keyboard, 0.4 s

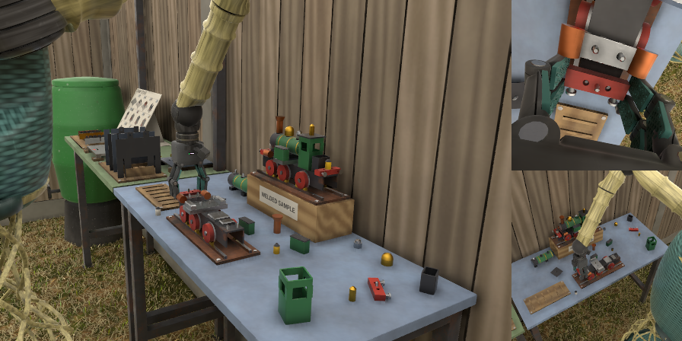R -189 396 1247, 0 100 1, -86 0 -51, 72. Base. Camera 484, 0 26 97, 100 -2 0

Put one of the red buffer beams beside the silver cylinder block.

> a1 f1 z10
